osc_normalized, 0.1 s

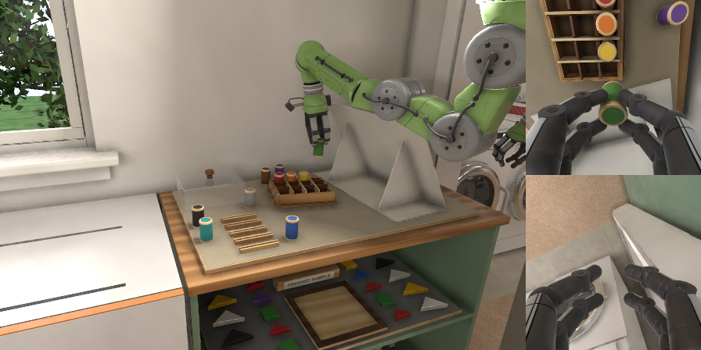R 708 -52 80, 22 20 -96, -27 95 14, 24, tips 18 -20 147, 18 20 147, -18 20 147, -18 -20 147. L 395 579 187, 9 -15 -98, 92 39 2, 10, tips 19 12 147, 18 -14 147, -18 -14 147, -18 14 147. Base. Camera -746 435 494, 90 26 -35, 28 -96 1

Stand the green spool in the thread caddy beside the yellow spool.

[0.000, 0.000, 0.000, 0.000, 0.000, 0.000, 0.63, 0.000, 0.000, 0.000, 0.000, 0.000, 0.000, 0.000, 0.000, 0.000, 0.000, 0.000, 0.000, -0.007, -0.001, -0.069, -0.001, -0.001, 0.011, 1.00, 0.000, 0.000, 0.000, 0.000, 0.000, 0.000, 0.000, 0.000, 0.000, 0.000, 0.000, 0.000, 0.000, 0.000, 0.000]
